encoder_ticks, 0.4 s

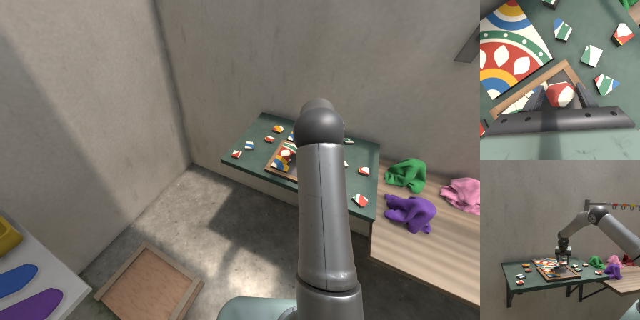R joints -5 48 -24 76 0 41 47, 709 -172 70, 23 -34 -91, -82 -57 0, 63. Torso joints 469. Camera 14 154 664, 72 4 -70, 5 -100 0
1989,2600,1777,2914,2053,2515,2580,63,469

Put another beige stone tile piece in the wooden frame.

1848,2608,1704,2936,2056,2578,2794,58,469
